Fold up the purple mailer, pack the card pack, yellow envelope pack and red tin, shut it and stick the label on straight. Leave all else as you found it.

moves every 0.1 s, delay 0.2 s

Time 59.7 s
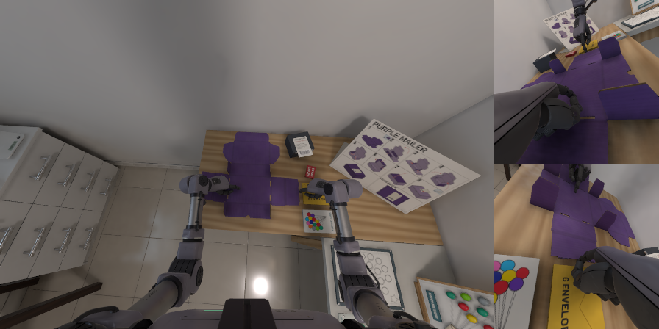C568 R583707293522596485420527553000t533578595i526609622m505540564r489537559l473536554e583648211 L473713299515598486410508458000t533422595i527386619m505459564r489462559l473464554e452651221 E500569

R502512497501500519500i501505498 Li499506502
R502513497500500520500 Li499507503
R500512497500499519500i501507498
R499512497500499519500i501508497
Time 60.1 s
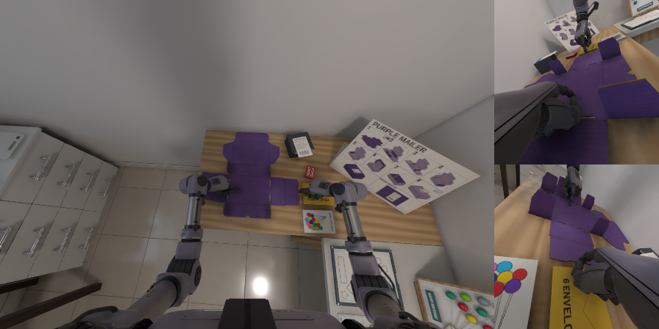C568 R583710294500599487416507554000t533578595i526605623m505540564r489537559l473536554e591645211 L473714299517598487410510458000t533422595i527386619m505459564r489462559l473464554e450651221 E500569

R497510498500500520500 Li499507503
R495507498500500519500i501509497 Li499508503
R493502498501499517500 Li499509504
R492498499501499515500i501511496 Li499510504
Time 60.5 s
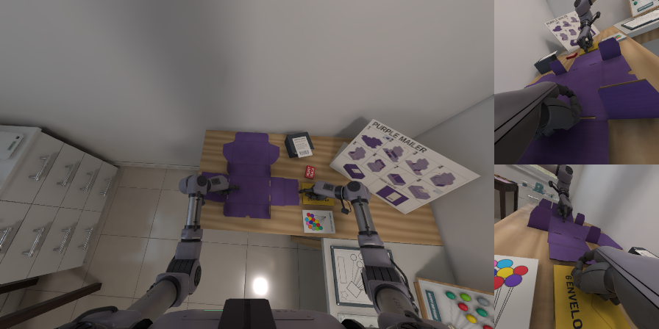C568 R582714293472595488418482554000t533578595i526604623m505540564r489537559l473536554e598641217 L473713299517598487410511458000t533422595i527387620m505459564r489462559l473464554e450651221 E500569

R490492499500499510500i501512496
R488488499i502515494
R486486499i501514495 Li499509503
R491486500500500499500i501509496
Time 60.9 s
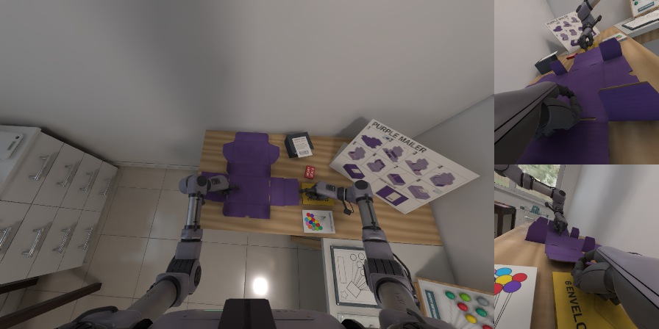C568 R580711293455589489422467553000t533578595i526607622m505540564r489537559l473536554e599639222 L474713300518598487410511458000t533422595i527388621m505459564r489462559l473464554e450651221 E500569

R507493500500500497500 Li499512504
R520503498500500494500 Li499512504
R521512498499500492500i500503498 Li499513504
R513518499499500492500i500502499 Li499514504
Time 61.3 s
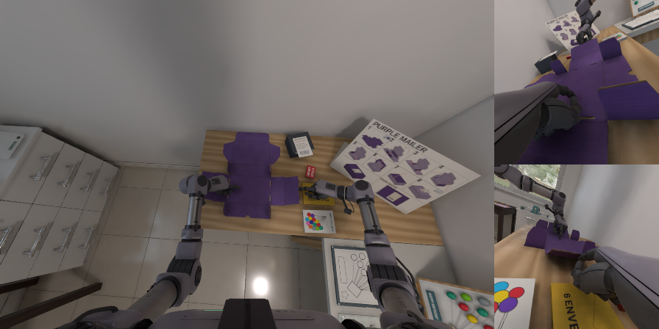C568 R579708293458590489421469553000t533578595i527619618m505540564r489537559l473536554e601639218 L474713300517598487410510458000t533422595i527386620m505459564r489462559l473464554e451651221 E500569

R498515500500500495500i500499501 Li499514504
R487508500i500496502
R478504500500500502500
R473501501500500505500i500496501 Li499514505
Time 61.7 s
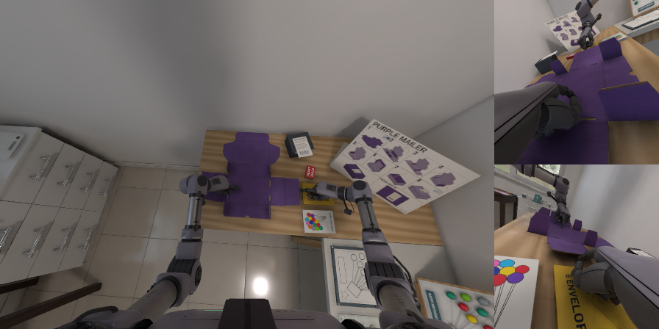C568 R583714293466593488419477553000t533578595i527619618m505540564r489537559l473536554e600640220 L474713300517598487410511458000t533422595i527388620m505459564r489462559l473464554e451651221 E500569

R473500501500500508500i500497501
R476498501501500508500i500495502 Li498515505
R481489500501500505500i500496502
R487481500i500497501 Li498516505
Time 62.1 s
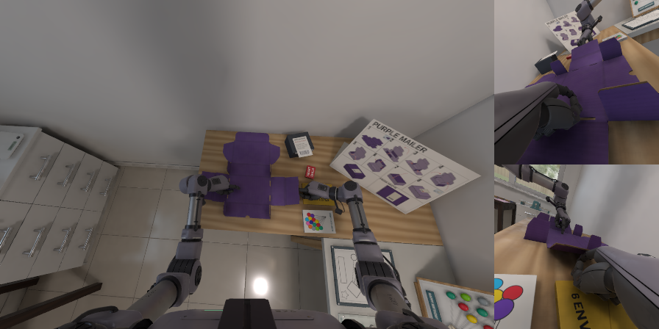C568 R570714294457590489421469553000t533578595i527612621m505540564r489537559l473536554e594643220 L474713300517598487410511458000t533422595i527388621m505459564r489462559l473464554e451651221 E500569

R487479500
R484479500 Li498517505
R479481500500500499500
R479485500499500497500i500502499 L498508497
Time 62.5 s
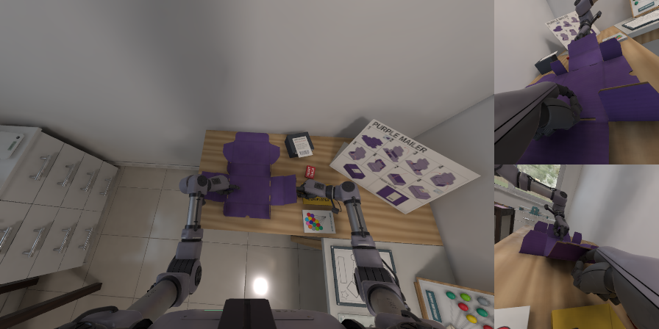C568 R564707294456589489422468553000t533578595i526607622m505540564r489537559l473536554e594643216 L474713300518598487410511458000t533422595i527389621m505459564r489462559l473464554e451651221 E500569

R500498499499500496500 L498505497
R526508498500499495500i500503499 L498499497i498517505
R542506497500499493500 L498491497
R545498497499500491500i500503499 L496484497
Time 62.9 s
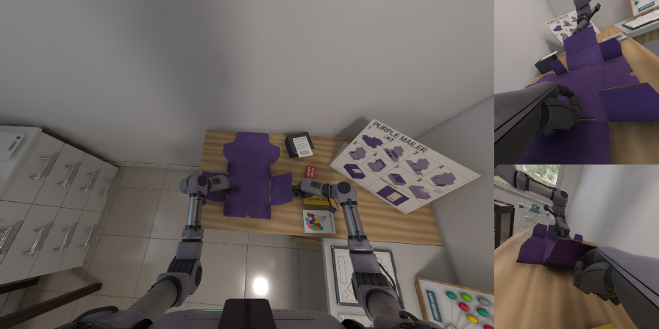C568 R562703294460591489420472553000t533578595i526608622m505540564r489537559l473536554e592644212 L474713300517598487410510458000t533422595i526390621m505459564r489462559l473464554e451651221 E500569

R545488497499500489500i500501500 L495478499i499505501
R540478498500500488500 L496476501i501489497
R518465500500500489500 L495478501i501486496
R493456500499500491500 L491479500i501488496
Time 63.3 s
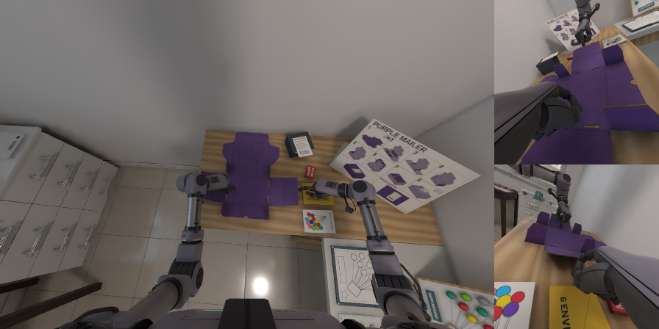C568 R581701293474596488417484553000t533578595i527611621m505540564r489537559l473536554e603638213 L472705299514598486410506457000t533422595i525405626m505459564r489462559l473464554e452651220 E500569

R473458501499500493500 L486481500500500501500
R463465503500500494500 L484482501500500501500
R454480505 L484483501500500501500
R448494506500500499500 L482484502500500501500
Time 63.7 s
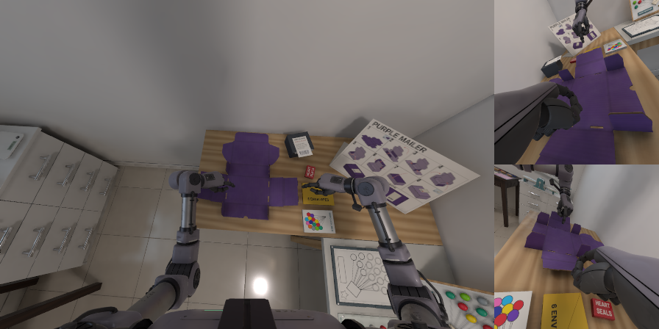C568 R578683293486598487415495553000t533578595i526610621m505540564r489537559l473536554e609633208 L468696299513598486410505457000t533422595i526390621m505459564r489462559l473464554e450651219 E500569

R445502506 L482484502499500501500
R446505506 L482485501499500501500
R447507507500500501500 L483485501500500501500
R450508507 L484486501500500501500
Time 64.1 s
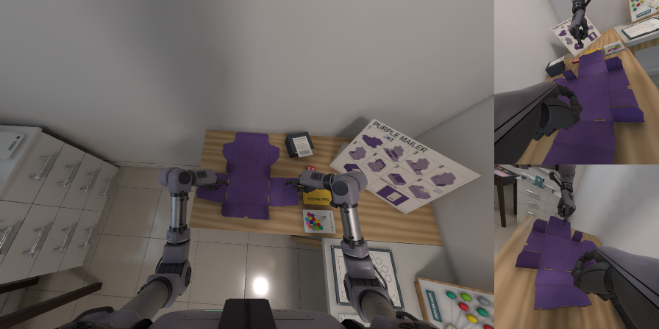C568 R556681296488598487416497553000t533578595i526610621m505540564r489537559l473536554e587646211 L461689300511598485410504457000t533422595i526390621m505459564r489462559l473464554e443651220 E500569

R469505504 L490491501
R490501501
hold
hold
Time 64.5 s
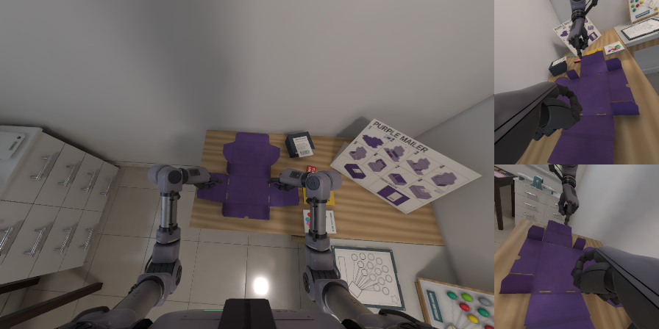C568 R539683298487598487416496553000t533578595i526610621m505540564r489537559l473536554e558652216 L455684300510598485410502457000t533422595i526390621m505459564r489462559l473464554e435651221 E500569

R499501500500500501500
L500500500
L500500500
R501500500
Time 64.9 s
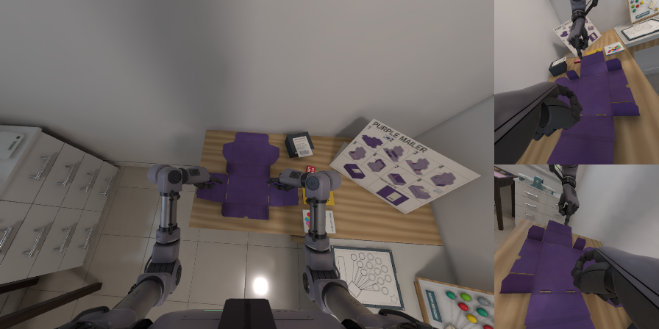C568 R539683298487598487416495553000t533578595i526610621m505540564r489537559l473536554e558652216 L455684300510598485410503457000t533422595i526390621m505459564r489462559l473464554e435651221 E500569

hold
hold
hold
Lt500501502
Lt499515515i500501501m500502511r500502505l500500501
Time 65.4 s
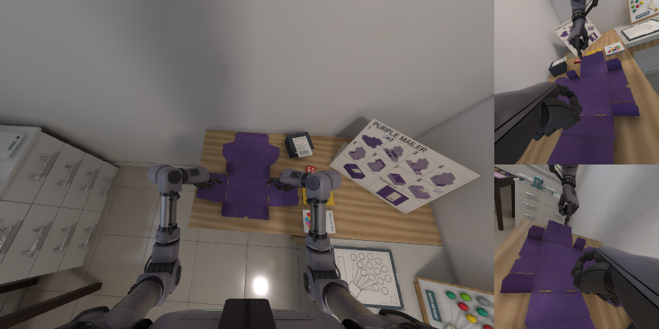C568 R539683298487598487416495553000t533578595i526610621m505540564r489537559l473536554e558652216 L455684300510598485410503457000t533422595i526390621m505459564r489462559l473464554e435651221 E500569

Lt494544530i500503503m500490541r501502527l501504515
Lt489570528i499504503m500459557r499480555l499493541
Lt486565513m500436544r496444555l492459551
Lt488547499m500447518r495432531l488438533
Lt493524495m500473502l489446506
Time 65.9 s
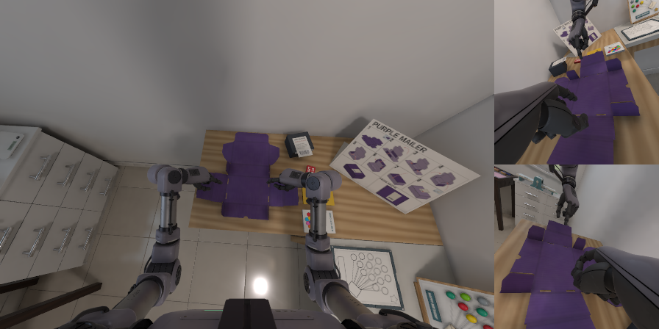C568 R539683298487598487416495553000t533578595i526610621m505540564r489537559l473536554e558652216 L455684300510598485410503457028t528464625i526392623m505449607r490464591l474468574e435651221 E500569

Lm500490499r498481499l495475495
Lr499493499l498491496
Rt500498502m500500501 Ll499494497
Rt499484516i500499501m500498512r500498505l500500501 Lm500499500l499494497
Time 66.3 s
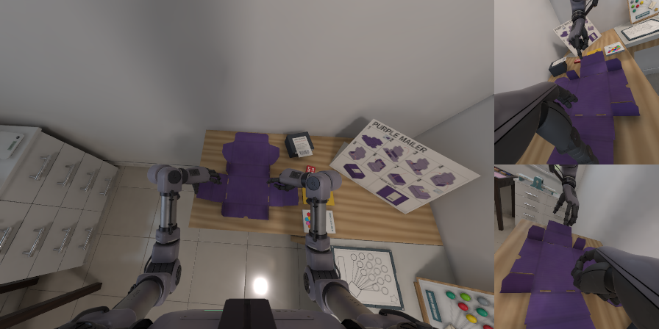C568 R539683298487598487416495553000t533578595i526610621m505540564r489537559l473536554e558652216 L455684300510598485410503457096t516511624i526394624m505396625r484397622l462405607e435651221 E500569

Rt494457529i500497502m500510541r501499527l501496515
Rt488432527i500496503m500542556r499521555l499507541
Rt485430512m500565544r496556555l492541551
Rt488451499m500554518r495568531l488562533
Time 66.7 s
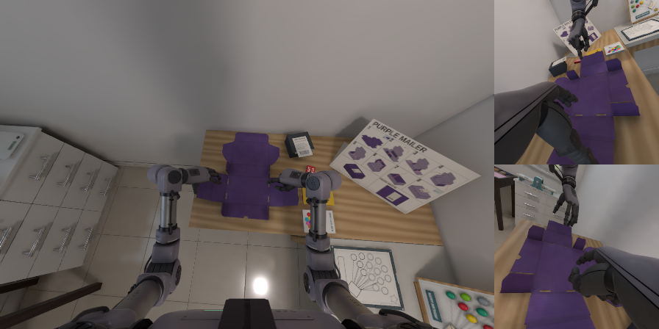C568 R539683298487598487416495553000t531561612i526609622m505538582r489534568l474534559e558652216 L455684300510598485410503457096t516512623i526394624m505394625r484394622l460399604e435651221 E500569

Rm500528502r496546507l489554506
Rm500510499r498520498l495525495
Rr499507499l498509496
Rt500501501i500497501m500499500r500501499l499504498 Lm500501500
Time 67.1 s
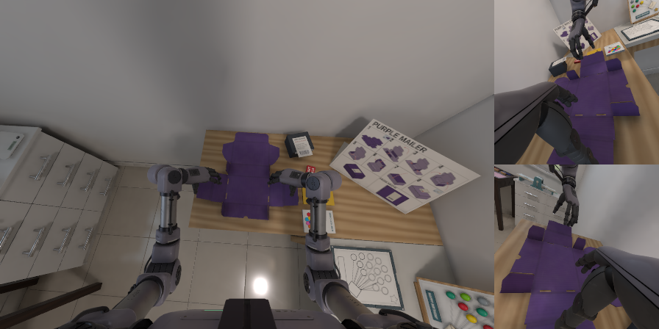C568 R539683298487598487416495553096t516491624i526606624m505603625r485600623l463591608e558652216 L455684300510598485410503457096t516512623i526394624m505394625r484394622l460398603e435651221 E500569

R499500503501498500500t500509501i499492501m500495500r500496500l501494502 L502500493504502501500t499497501i500504501m500505500r500504500l501503501
R497500508502494499500t500512501i499490501m500492500r501492500 L504500483511505502500t499493501i499507501m500508500r501507500l501505503
R496500511503492499500t500512501i499490500m500490500r501491500l501495502 L506500475515507502500t500490501i499509500m500510500r501510500l501507503
R495499512503491500500t500509500i499490500m500490500r501490500l501496502 L506500473516507502500t500490500i499509500m500510500r501510500l501505503
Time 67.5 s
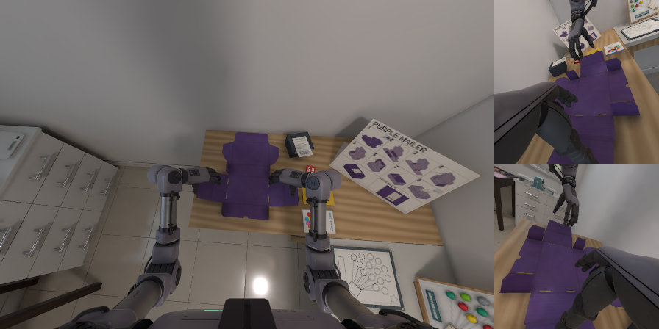C568 R539683299487598488415495552096t515490624i526602625m505604625r484603622l462596606e558652216 L455684299509599487409503458096t515512623i526396625m505395625r484395622l461399604e435651219 E500569

R495499512503491500500t500504499i499490500m500490500r501490500l501494501 L507500474516507502500t500490500i499509500m500510500r501510500l501505502
R496499513504491499500t500502498i499490500m500490500r501490500l502490501 L506500474516507502500t500490500i499510500m500510500r501510500l501506502
R496499512504492499500t500505499i499490500m500489500r501490500l502490500 L506500473516507502500t500489500i499511500m500511500r501510500l502508502
R495500512504492499500t500508500i499489500m500489500r501489500l501495500 L505501474516507502500t500489500i499511500m500511500r501511500l502509501
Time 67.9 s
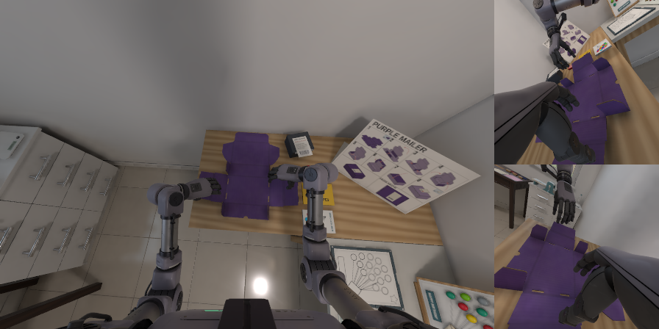C568 R537683304489599490409494541071t515504625i524588625m505591625r485591622l463588609e556651223 L458684289506599510405509469075t515499624i525408625m505408625r485408622l462406607e439651201 E500569

R496499512504492499500t499510500i500495500m500490500r501494500l501496500 L506502474517508502500t500495500i500502500m500506500r501506500l502509501
R496499512503492500500t500511500i500496500m500495500r500495500l501496500 L506501475516508503500t500489499i500506500r501506500l502509500
R496499512503491500500t500501500m500499500r500496500 L506502476516507503500t500501500i500502500m500501500r500501500l500502500
R496499513504491499500t501511499i499492499m500497499 L506505478516507502500t500499500i500505500m500504500r500503500l500502500
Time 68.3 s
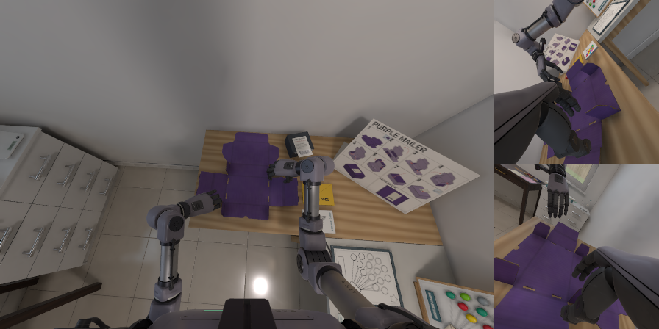C568 R536683310491600495404493527048t515513624i523576625m505576625r486578622l466577609e554649231 L460684278505593537402512484051t515486624i524420625m505421625r486421622l465419609e443645178 E500569

R495500512504492499500t500501500i500499500m500498500 L505508481516507502500t500497500m500501500l500502500
R495500512504492499500t500502500i500501500m500499500 L505511485516507502500t501479496i499510498m500504499
R497500512503491499500 L507513488516507502500t500499500i500501500m500501500
R496501514503491499500 L507515489517508502500t500505501
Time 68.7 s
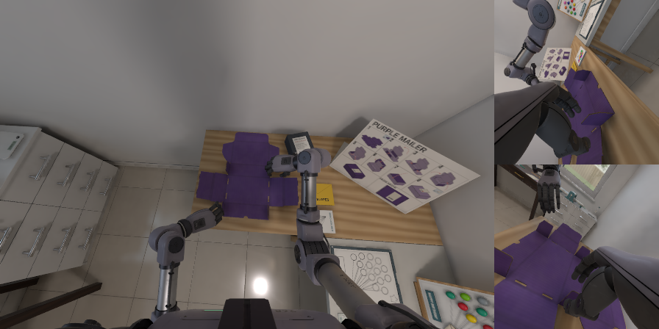C568 R534683315492600500401492514038t516520624i523572625m505574625r487575622l466575609e551647238 L463686269507582557401510497042t515481624i523425625m505423625r487424622l466423609e444638164 E500569

R496505516503493500500 L506515490516508502500
R495511518503494500500 L505517490516508503500
R497516518502496499500 L506517491517508503500
R498519517501498500500 L507517492517507502500
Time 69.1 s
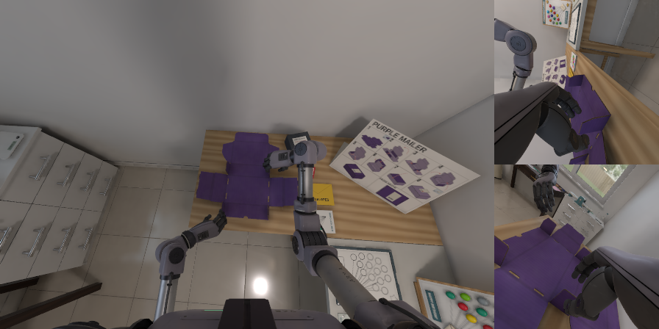C568 R532684321493600503400493503040t515519624i523574625m505574625r487574622l466575609e550645244 L466691266511568572401507509040t515481624i523426625m505425625r487424622l466424609e442634159 E500569

R499515512501499500500 L504513494512505501500
L502506497505503501500
hold
hold
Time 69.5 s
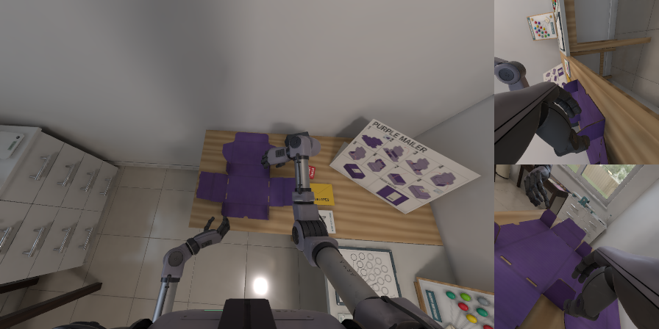C568 R531691328493600504400493498040t515519624i523574625m505574625r487574622l466575609e550642251 L468697263517551584402501519041t515482624i523425625m505425625r487424622l466424609e438633157 E500569

R500501500r500499500 L500501502500500500500t500499500r500501500
R500508500t500503500i500497500m500497500r500496500l501496500 L501504507t500496500i500504500m500503500r500504500l501504500
R500516501t500505500i500496500m500496500r500495500l501495500 L503507513t500495500i500505500m500504500r500505500l501505500
R501519501i500496500m500496500r500495500l501495500 L504509516t500495500i500505500m500504500r500505500l501505500
